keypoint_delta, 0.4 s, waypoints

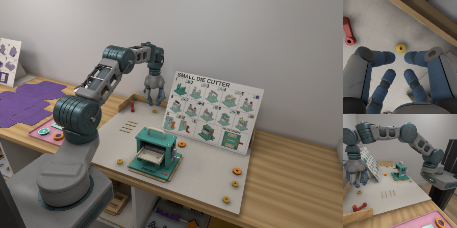R -64 618 1129, 0 100 -1, 80 0 -60, 30, tips 0 -25 157, 25 0 157, 0 24 157, -25 0 158. Base. Camera 711, 2 52 85, 100 -5 0

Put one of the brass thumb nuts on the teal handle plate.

R500526511497500504506500501t500500500i500500500m500500500r500500500 B500500500
